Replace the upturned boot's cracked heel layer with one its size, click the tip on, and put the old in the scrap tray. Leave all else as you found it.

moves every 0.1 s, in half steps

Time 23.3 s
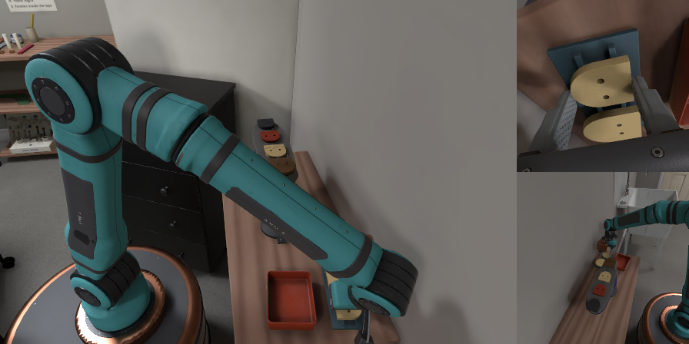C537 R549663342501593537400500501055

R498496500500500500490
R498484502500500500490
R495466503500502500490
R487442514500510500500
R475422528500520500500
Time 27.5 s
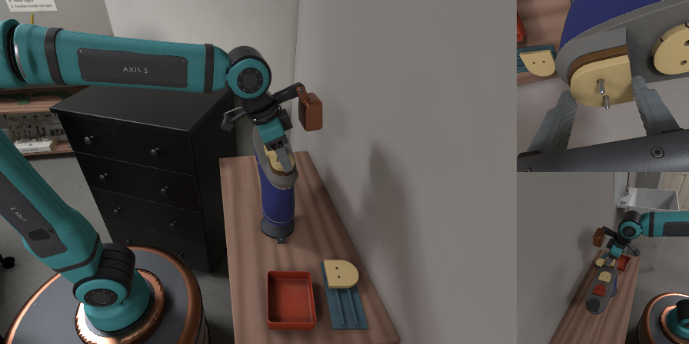C537 R516607400537593504486501599055

hold
hold
R498502500500500500510
R498502500500500500509
hold
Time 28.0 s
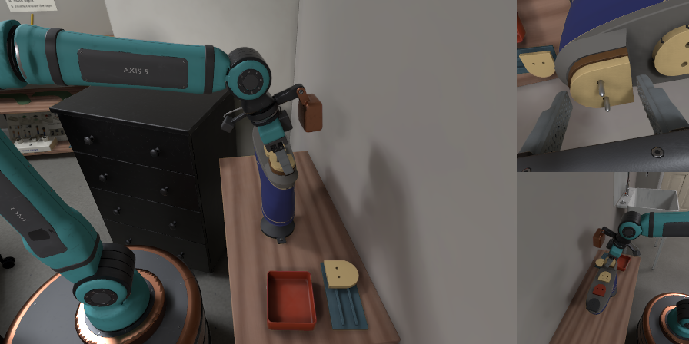C537 R516608400537593505486501599064

hold
R496488499
R494472501
R488456510
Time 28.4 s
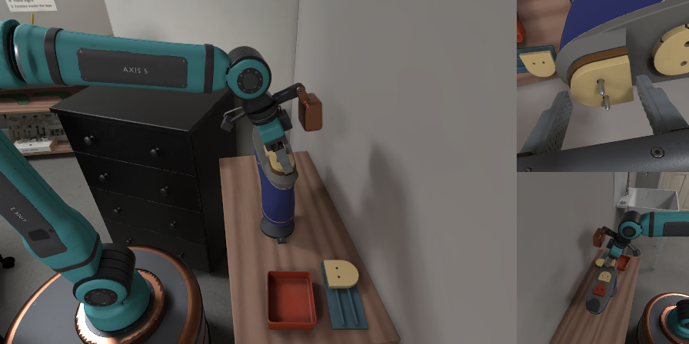C537 R516607400537593505486501599064

R481448525
R476454551
R471470580
R468490606500500502500
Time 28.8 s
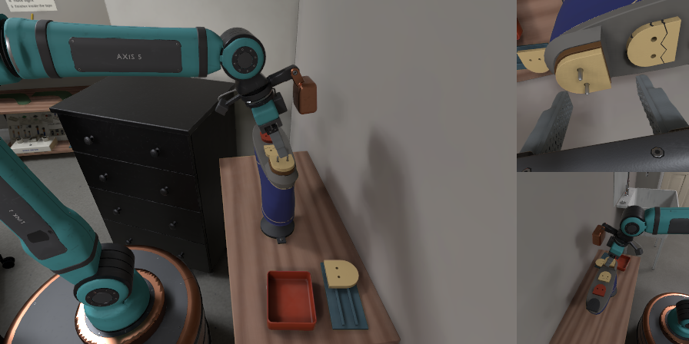C537 R513599407537593504486501599064

R467506622
R468520626501498504500
R472530627
R478534610
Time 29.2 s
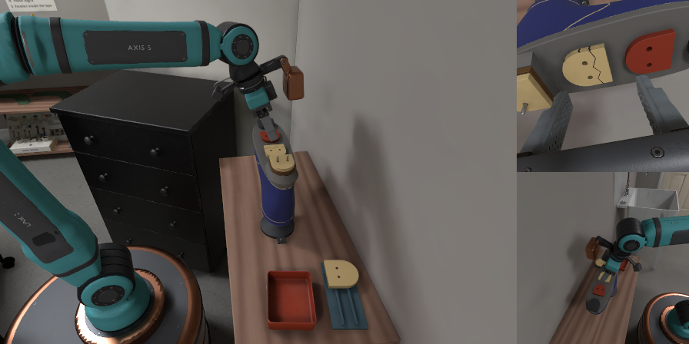C537 R508602427536593504486501599064

R487534583502500502500
R493528550
R498516524
hold
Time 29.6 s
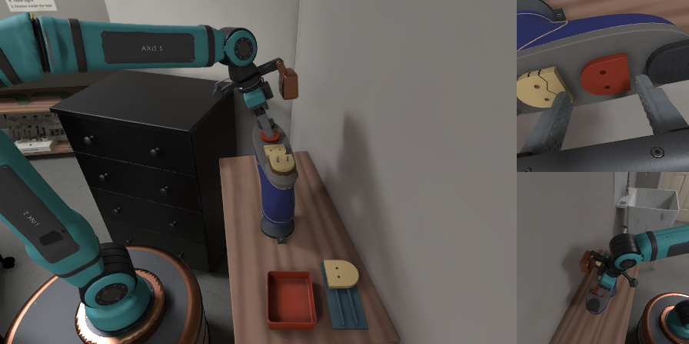C537 R507607438535594504486501599064

hold
hold
R504510499
R510522500
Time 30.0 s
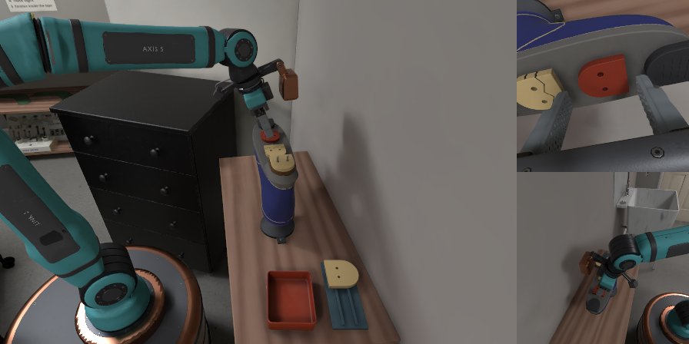C537 R507608438535594505486500599064

R516534501
R518534503
R512524502
hold
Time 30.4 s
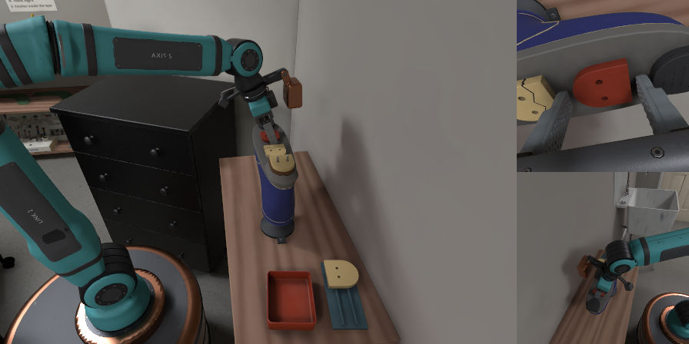C537 R510613439534594505486500599064

hold
hold
R498498500500500500460
R498498500500500500460
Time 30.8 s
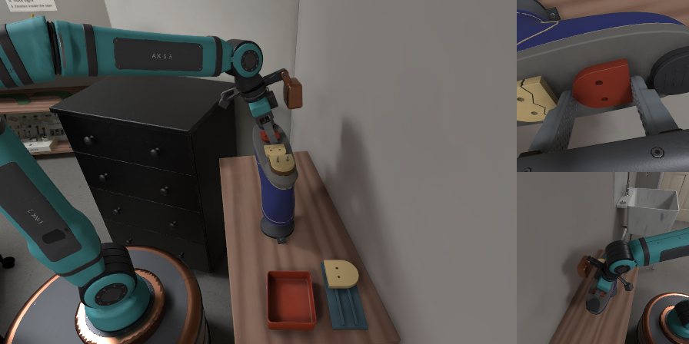C537 R510613439535594505486500599053

R498496500500500500460
R498496500500500500490
R498496500500500500490
R498498498500500500490
R498496498
R498484498
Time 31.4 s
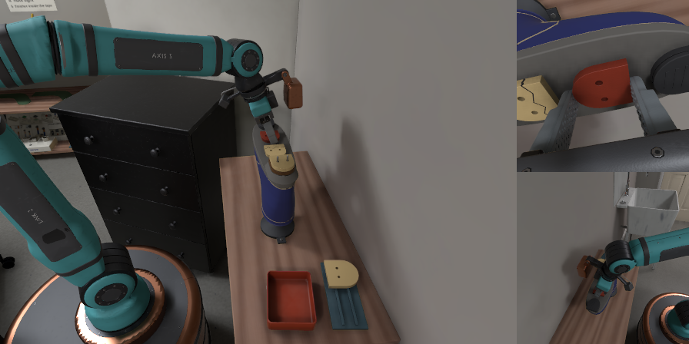C537 R510613439534594505486500599052

R499468494
R503454474
R506448448
R511448417
